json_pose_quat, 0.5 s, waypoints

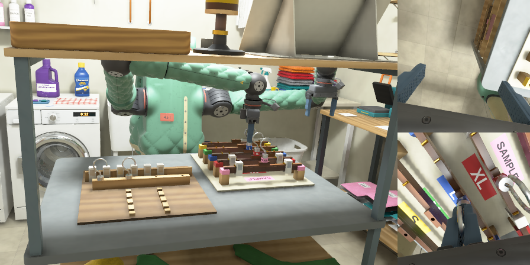R 613 204 132, 0 0 -100, 94 -33 -1, 4. L 516 565 208, 0 0 -100, 0 -100 0, 110. Base. Camera 1830 -345 500, -93 26 -26, 26 97 5
{"right": {"position": [0.613, 0.204, 0.132], "rotation": [0.002, -0.815, -0.579, 0.001], "gripper": 0.004}, "left": {"position": [0.516, 0.565, 0.208], "rotation": [0.000, -1.000, 0.000, 0.001], "gripper": 0.110}, "base": [0.000, 0.000, 0.000]}

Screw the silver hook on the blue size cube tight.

{"right": {"position": [0.613, 0.203, 0.131], "rotation": [0.001, -0.995, -0.096, 0.001], "gripper": 0.000}}
